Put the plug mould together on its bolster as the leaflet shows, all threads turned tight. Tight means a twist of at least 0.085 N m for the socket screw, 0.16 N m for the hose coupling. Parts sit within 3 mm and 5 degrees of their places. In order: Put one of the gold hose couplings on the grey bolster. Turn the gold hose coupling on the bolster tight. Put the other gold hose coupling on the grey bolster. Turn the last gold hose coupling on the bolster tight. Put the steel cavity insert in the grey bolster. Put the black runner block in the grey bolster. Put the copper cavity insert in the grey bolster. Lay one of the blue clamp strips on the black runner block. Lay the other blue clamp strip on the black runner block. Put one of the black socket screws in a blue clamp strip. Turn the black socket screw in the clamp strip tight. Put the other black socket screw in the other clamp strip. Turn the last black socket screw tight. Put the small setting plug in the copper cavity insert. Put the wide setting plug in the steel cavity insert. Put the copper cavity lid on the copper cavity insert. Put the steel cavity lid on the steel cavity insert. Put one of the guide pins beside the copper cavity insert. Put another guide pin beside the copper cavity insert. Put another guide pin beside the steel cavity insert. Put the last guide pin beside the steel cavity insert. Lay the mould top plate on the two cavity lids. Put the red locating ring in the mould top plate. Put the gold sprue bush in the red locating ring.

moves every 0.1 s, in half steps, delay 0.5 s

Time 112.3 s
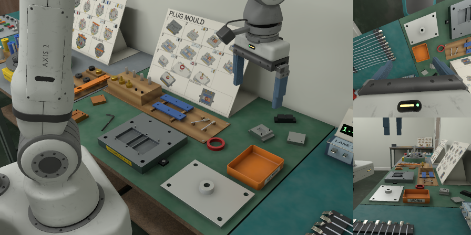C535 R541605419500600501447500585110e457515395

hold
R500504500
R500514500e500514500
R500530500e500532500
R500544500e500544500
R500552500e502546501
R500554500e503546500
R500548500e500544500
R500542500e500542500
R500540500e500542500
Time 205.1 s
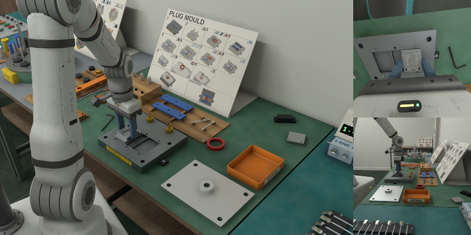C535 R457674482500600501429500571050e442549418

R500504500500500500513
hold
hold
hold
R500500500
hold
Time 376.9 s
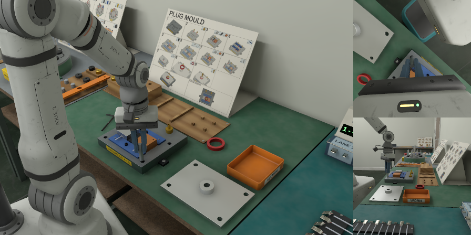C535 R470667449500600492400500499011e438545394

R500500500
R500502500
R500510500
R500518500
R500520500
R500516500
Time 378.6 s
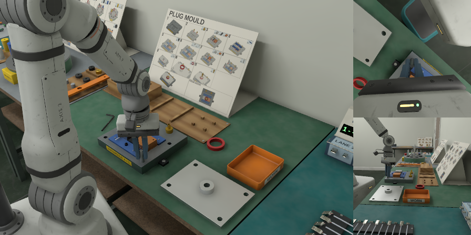C535 R470673449500600492400500500011e441545400

R500484500
R500466500
R499450504500502500500
R499444517
R498450554500504500500
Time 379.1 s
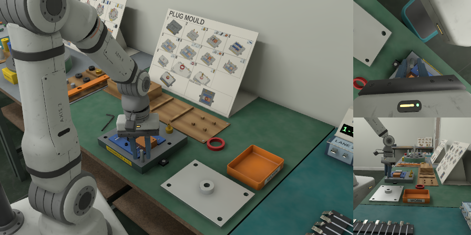C535 R470673449500600492400500500027e441545400

R494462592502506501500
R493480619502506501500
R493492626503506500500
R492500628503508500500
R492502631504508501500
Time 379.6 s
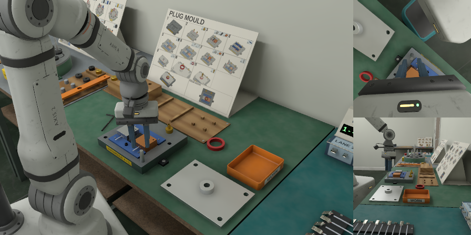C535 R470662452500600492400500501027e437544393

R492502631504510501500
R492502631506510499500
R492502631506510499500
R492500631506510499500
R493502632506510499500
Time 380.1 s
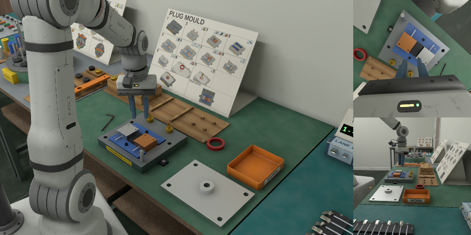C535 R468658483500600494400500507027e443547411

R492502631506508499500
R493502629503508500500
R493502629503508500500
R493502629506508499500
R494504622506508499500
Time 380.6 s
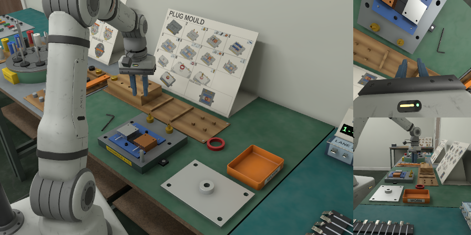C535 R465658517499600497401500516027e447556435

R496514603503506500500
R497528579503504500500
R497540543
R499544514
R502540501
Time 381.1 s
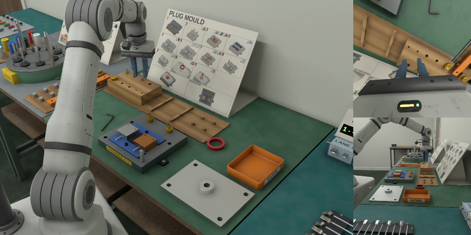C535 R463658550500600500403500523027e448574459

R501532498
R500518500
hold
hold
hold
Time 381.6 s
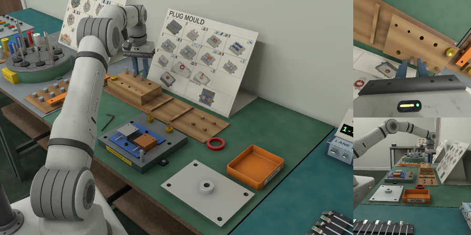C535 R462667564500600501403500525027e449591473

R501498498500500500473
hold
hold
hold
hold
hold
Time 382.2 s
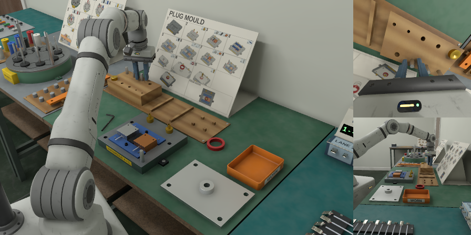C535 R462670564500600501403499525027e449592474

R500492500
R500476500
R500458497
R501444496
R508446471
R519458434
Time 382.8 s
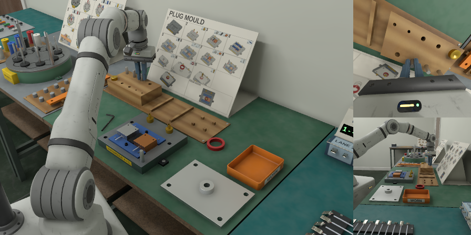C535 R462670564500600501403499525011e449591473

R528472400
R533486383
R535498377
R533500376
R533498376
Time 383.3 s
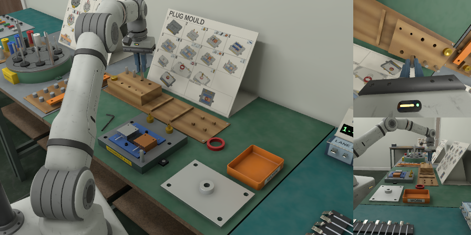C535 R463659560500600501403499525011e449587470

R534498375497500500500
R534498375
R535498377
R535498377
R533500376
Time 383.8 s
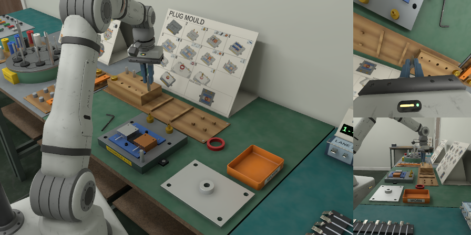C535 R472657529500600502403499525011e450564448

R535502377
R534508382
R530520397
R523532419
R515538448
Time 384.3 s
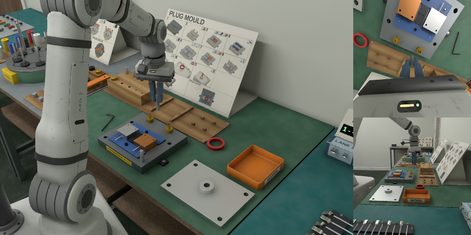C535 R481657497500600501403499525011e450552425

R507534475
R503524492
hold
hold
hold
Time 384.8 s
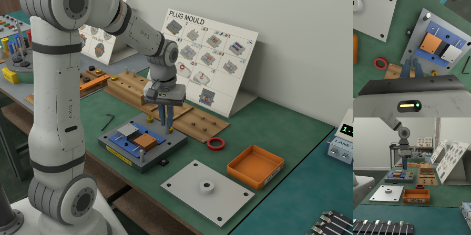C535 R489662471500600501403499525011e448547409

R500504503
R500510503
R500512503
R499510502
hold
hold
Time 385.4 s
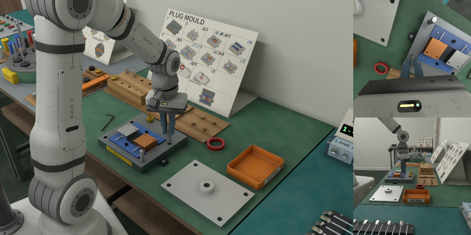C535 R490666469500600501403500525011e450548410

hold
R500508500
R500518500
R500522500
R500516500
